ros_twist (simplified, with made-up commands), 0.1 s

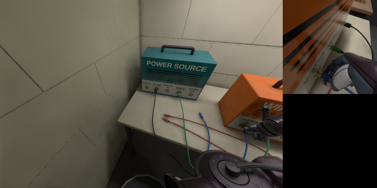R 111 -656 864, 52 -5 -85, -66 -66 -37, 9, tips 12 28 104, 20 50 106, 4 50 105, -8 36 47, -18 35 43. Base. Head -24 43. Camera 122 -37 1362, 67 -30 -68, -41 -91 0

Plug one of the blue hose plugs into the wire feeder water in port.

twist: {linear: {x: 0.040, y: -0.019, z: 0.001}, angular: {x: 0.01, y: 0.00, z: 0.05}}
gripper: {position: 0.000}
thumb: {thumb_x: -0.003, thumb_y: 0.006, thumb_z: -0.011}
index: {index_x: -0.010, index_y: -0.005, index_z: -0.008}
middle: {middle_x: 0.000, middle_y: 0.000, middle_z: 0.000}
ring: {ring_x: 0.000, ring_y: 0.000, ring_z: 0.000}
little: {little_x: 0.000, little_y: 0.000, little_z: 0.000}
cmd_vel: {linear: {x: 0.000, y: 0.000}, angular: {z: 0.00}}
head: {pan: 0.00, tilt: 0.00}
